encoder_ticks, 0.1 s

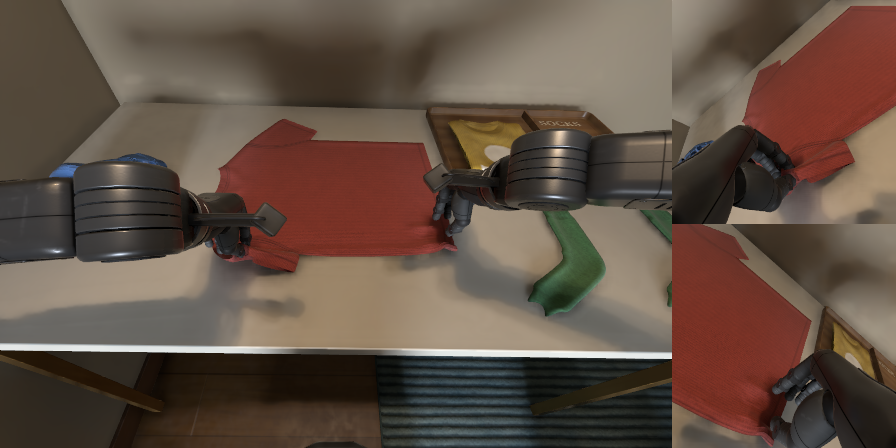R joints -40 133 49 120 65 -54 82, 536 -175 830, 0 0 -100, 100 0 0, 26, tips 12 25 122, 24 66 129, 4 66 125, -12 66 122, -27 68 110. L joints 110 50 -88 134 60 -89 84, 460 170 842, 0 0 -100, -100 0 0, 0, tips 18 -45 122, 23 -58 126, 4 -51 123, -12 -49 122, -27 -51 109. Torso joints 137. Base. Head 0 36. Camera 201 29 1208, 65 -2 -76, 0 -100 2
1588,3559,2606,3411,2789,1437,2977,26,12,25,122,24,66,129,4,66,125,-12,66,122,-27,68,110,3301,2612,1041,3572,2735,1033,3002,0,18,-45,122,23,-58,126,4,-51,123,-12,-49,122,-27,-51,109,137,0,0,2048,2047,2453

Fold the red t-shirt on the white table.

1595,3553,2604,3427,2786,1431,2984,35,13,23,122,23,72,127,4,70,125,-12,70,122,-28,72,109,3301,2612,1041,3572,2735,1033,3002,0,21,-77,102,19,-33,115,5,-44,120,-12,-50,122,-27,-52,109,137,0,0,2048,2046,2453
